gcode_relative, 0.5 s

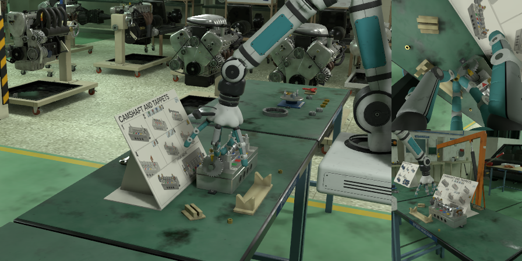R 485 60 155, 15 0 -99, -3 -100 -1, 9, tips 0 -13 146, 93 -30 143, 7 10 146, -8 10 146, -94 -31 143. Base. Camera -54 1502 674, 38 -88 -29, -92 -40 3

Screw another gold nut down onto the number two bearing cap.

G91 G1 X2.1 Y-57.2 Z25.2 A-10.7 B-1.1 C44.1 S0.0
M100 (index) -0.7 0.6 1.1
M100 (little) 3.8 1.4 1.3
